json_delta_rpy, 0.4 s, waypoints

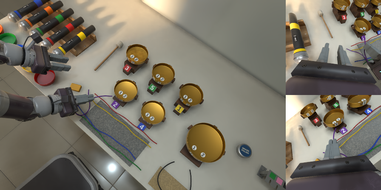R 486 100 69, 81 -21 -54, -35 -92 -17, 1. L 502 265 109, 70 -30 -65, -39 -92 1, 30. Camera 401 -199 749, 34 22 -91, 71 -69 10

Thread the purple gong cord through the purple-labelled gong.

{"right": {"position": {"x": 0.2, "y": -0.5, "z": -1.7}, "rotation": {"roll": -2.1, "pitch": -2.3, "yaw": 5.7}, "grip": 0.00}, "left": {"position": {"x": -0.2, "y": 0.0, "z": 0.1}}}
